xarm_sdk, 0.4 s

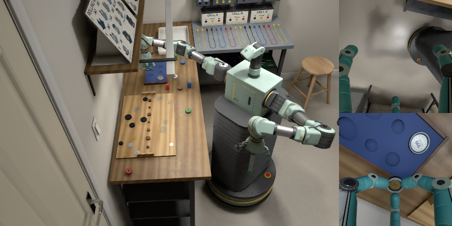R 227 -780 106, 0 1 -100, 59 81 1, 25, tips 0 -21 133, 18 9 133, -18 9 133. L 404 303 213, 0 0 -100, 0 -100 0, 142, tips 0 82 147, 71 -41 147, -71 -41 147. Base. Camera 1246 760 1451, -43 -56 -71, -75 66 -6
right.set_servo_cartesian([227.4, -779.9, 105.6, 179.6, -0.2, 144.1])
right.set_gripper_position(148)
right.move_thumb(0.0, -20.7, 132.7)
right.move_index(17.6, 9.4, 132.7)
right.move_middle(-18.1, 9.4, 132.8)
left.set_servo_cartesian([403.7, 303.4, 212.9, -179.9, 0.1, 0.1])
left.set_gripper_position(850)
left.move_thumb(0.0, 82.0, 146.6)
left.move_index(71.1, -41.0, 146.5)
left.move_middle(-71.1, -41.0, 146.5)
base.move(0.0, 0.0, 0.0)

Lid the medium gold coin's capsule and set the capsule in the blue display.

right.set_servo_cartesian([161.3, -832.9, 65.3, 180.4, -0.4, 144.0])
right.set_gripper_position(59)
right.move_thumb(0.0, -14.3, 128.4)
right.move_index(6.8, 4.3, 125.8)
right.move_middle(-8.0, 4.2, 126.9)
left.set_servo_cartesian([403.9, 303.5, 212.8, -179.9, 0.1, 0.1])
base.move(-0.1, -0.1, 0.0)
